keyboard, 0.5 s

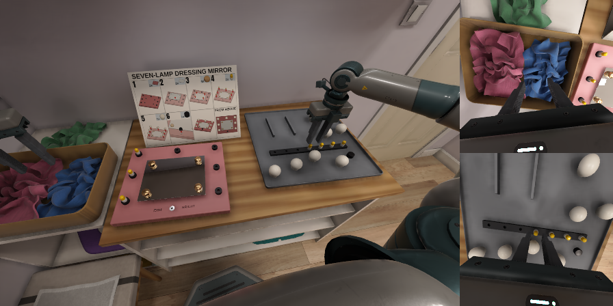R 340 503 505, 0 100 0, 99 0 13, 29. L -570 416 314, 0 100 0, 90 0 43, 60. Base. Head -19 49. Camera 572, 0 76 65, 100 0 0

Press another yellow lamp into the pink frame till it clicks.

R> a2 f10
